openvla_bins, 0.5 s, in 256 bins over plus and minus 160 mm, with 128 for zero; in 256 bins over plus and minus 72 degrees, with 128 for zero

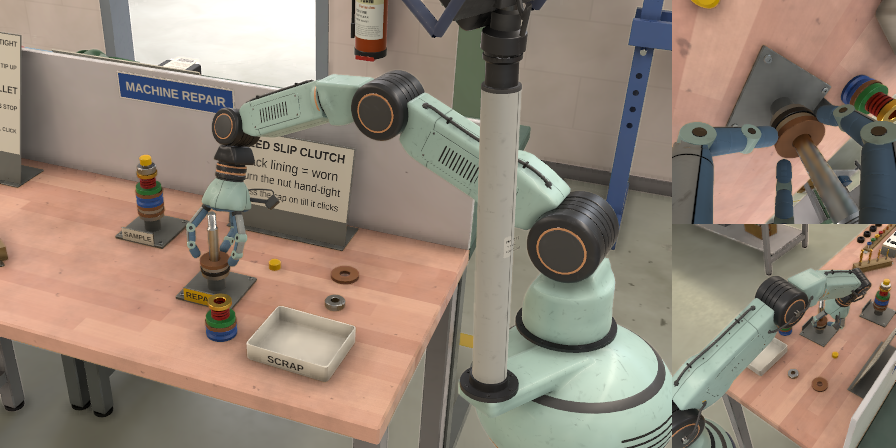R -230 58 1736, -15 98 15, -33 9 -94, 54, tips 0 -15 132, 39 22 147, -39 23 147. Base. Camera 1000, 1 -86 -50

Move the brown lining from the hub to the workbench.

126 132 126 128 128 128 97 128 128 128 128 128 128 128 128 128 128 128 128
